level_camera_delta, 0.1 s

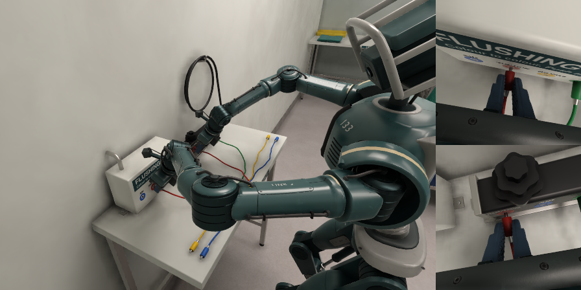R -85 600 888, -44 87 23, 47 0 88, 13. L -209 599 655, -43 87 23, 48 0 88, 13. Base. Camera 1508, -1 55 84, 100 1 0

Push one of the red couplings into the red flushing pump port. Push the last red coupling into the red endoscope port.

R491499508501500502487 L489499505501500502487 B500500500
